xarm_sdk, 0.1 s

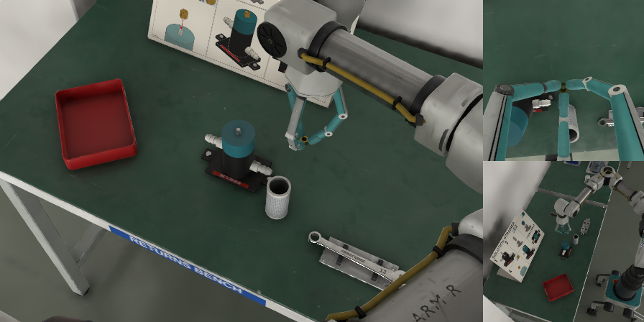R 586 -93 88, 0 0 -100, -59 -81 0, 9, tips 0 -11 199, 9 5 199, -9 6 199. Base. Camera 39 -253 845, 50 26 -83, 45 -89 0
arm.set_servo_cartesian([585.8, -93.3, 87.6, 179.8, 0.2, -36.3])
arm.set_gripper_position(41)
arm.move_thumb(0.0, -10.5, 198.8)
arm.move_index(9.4, 4.9, 199.4)
arm.move_middle(-9.1, 5.9, 199.2)
base.move(0.0, 0.0, 0.0)

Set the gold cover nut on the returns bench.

arm.set_servo_cartesian([591.1, -104.2, 40.4, 180.0, -0.2, -38.3])
arm.set_gripper_position(0)
arm.move_thumb(0.0, -4.0, 196.7)
arm.move_index(-0.8, -0.9, 195.4)
arm.move_middle(0.2, 0.2, 195.2)
base.move(0.1, 0.2, 0.0)
